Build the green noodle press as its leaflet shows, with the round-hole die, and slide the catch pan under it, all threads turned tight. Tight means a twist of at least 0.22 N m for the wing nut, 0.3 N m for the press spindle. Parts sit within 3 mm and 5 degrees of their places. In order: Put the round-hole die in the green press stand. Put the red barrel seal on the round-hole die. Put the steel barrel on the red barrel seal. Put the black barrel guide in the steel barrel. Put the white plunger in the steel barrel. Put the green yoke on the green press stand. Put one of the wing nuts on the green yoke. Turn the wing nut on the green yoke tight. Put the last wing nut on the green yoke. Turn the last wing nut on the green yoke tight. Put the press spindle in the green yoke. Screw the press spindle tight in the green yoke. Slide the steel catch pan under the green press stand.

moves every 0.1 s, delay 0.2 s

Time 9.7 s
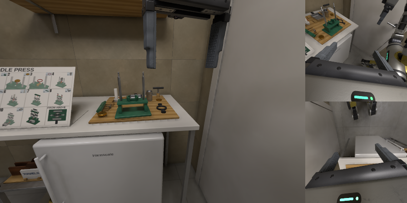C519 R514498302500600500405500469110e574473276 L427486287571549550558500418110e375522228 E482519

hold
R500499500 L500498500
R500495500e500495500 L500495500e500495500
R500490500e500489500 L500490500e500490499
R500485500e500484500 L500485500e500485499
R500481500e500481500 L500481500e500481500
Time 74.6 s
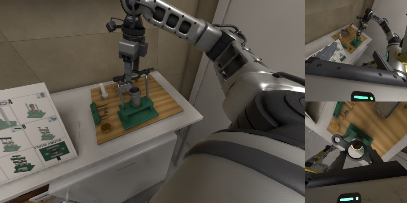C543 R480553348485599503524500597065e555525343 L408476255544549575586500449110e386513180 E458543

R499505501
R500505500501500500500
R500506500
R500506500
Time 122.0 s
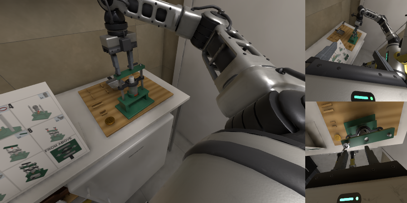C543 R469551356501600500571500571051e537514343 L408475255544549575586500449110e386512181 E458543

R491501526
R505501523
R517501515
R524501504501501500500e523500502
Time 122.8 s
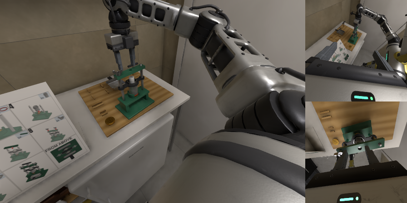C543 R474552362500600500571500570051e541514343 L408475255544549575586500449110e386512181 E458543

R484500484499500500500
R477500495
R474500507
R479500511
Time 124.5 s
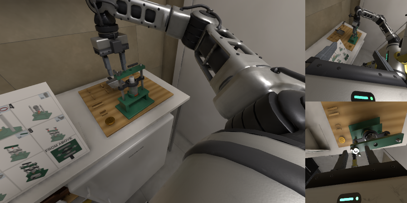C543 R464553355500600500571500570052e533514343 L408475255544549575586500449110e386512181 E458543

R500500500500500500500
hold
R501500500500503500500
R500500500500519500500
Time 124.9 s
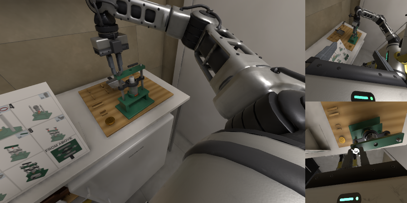C543 R464553355500600500571500570021e533514343 L408475255544549575586500449110e386512181 E458543

R500500500500536500500
R500500501500542500500
R500500501500539500500
R500500501501533499500
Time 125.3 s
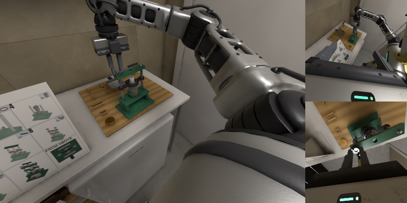C543 R464553355500600499591500541021e533514343 L408475255544549575586500449110e386512181 E458543

R500500501501527499500
R501500501500521500500
R501500501500516500500
R501500501500511500500
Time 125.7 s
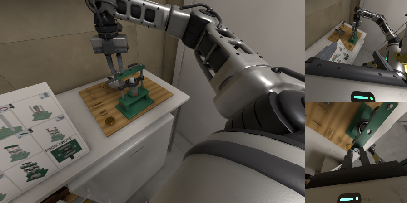C543 R464553355500600500600500498023e533514343 L408475255544549575586500449110e386512181 E458543

R500500501500508500500
R500500501500506500500
R501500501500506500500
R501500501500506500500
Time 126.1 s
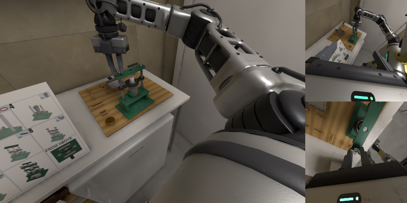C543 R464553355500600499599500486024e533513343 L408475255544549575586500449110e386512181 E458543

R501500501500506500500
hold
hold
R501500501500503500526
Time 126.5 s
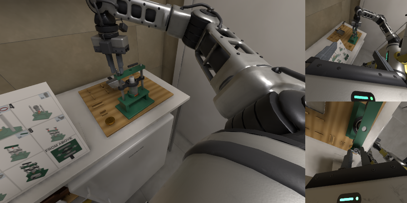C543 R464553355500600499598500481024e533514343 L408475255544549575586500449110e386512181 E458543

hold
hold
hold
R499498500
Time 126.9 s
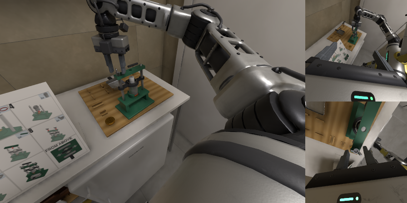C543 R464553355500600499598500479050e533514343 L408475255544549575586500449110e386512181 E458543

R501488502501499499500e498492498
R505476506501498499500e500485496
R513472516503499499500e505484496
R521475527506501498500e510483496
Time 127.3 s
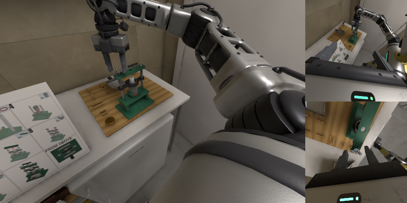C543 R464549356501600500598499480050e533510342 L408475255544549575586500449110e386512181 E458543

R524482531507502497500e512486496
R522488529506502498500e511492498
R517497522505502498500
R512504515
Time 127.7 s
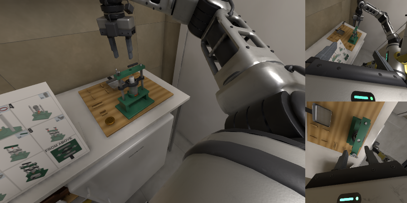C543 R473539367503600508598498478050e537505341 L408475255544549575586500449110e386512181 E458543

R506505508
hold
hold
hold
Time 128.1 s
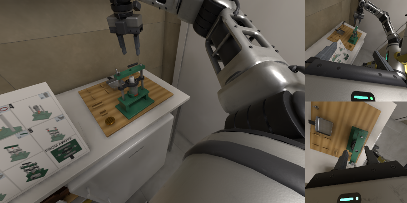C543 R477540372505599511597498477050e539505341 L408475255544549575586500449110e386512181 E458543

hold
hold
B500500504
B500500510
B500500517
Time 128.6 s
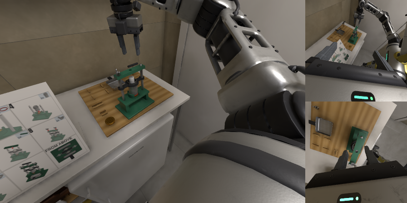C543 R477540372505599511597498477050e538505341 L408475255544549575586500449110e386512180 E458543

B500500524
B500500530
B500500537
R499500499 L500500499 B500500544
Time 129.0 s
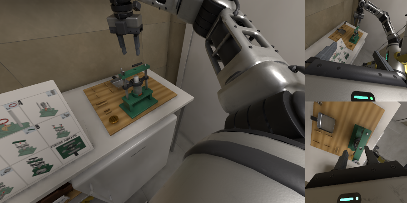C543 R477540372505599511597498477050e537505341 L408475255544549575586500449110e386512179 E458543

B500500550
L499500499 B500500555
B500500560
B500500565
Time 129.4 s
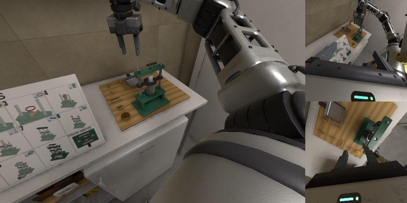C543 R477540372505599511597498477050e536505341 L408475255544549575586500449110e387512178 E458543

R499500500 B500500570
L500500499 B500500574
B500500577
B500500579
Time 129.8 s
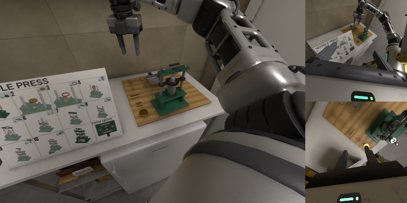C543 R476540372505599511597498477050e535505342 L408475255544549575586500450110e387512177 E458543

B500500582
B500500584
B500500585
B500500586
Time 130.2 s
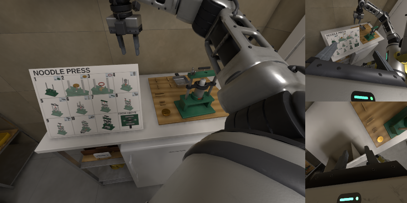C543 R476540372505599511597498477050e538505341 L408475255544549575586500450110e386512181 E458543

B500500586
B500500585
B500500583
B500500582
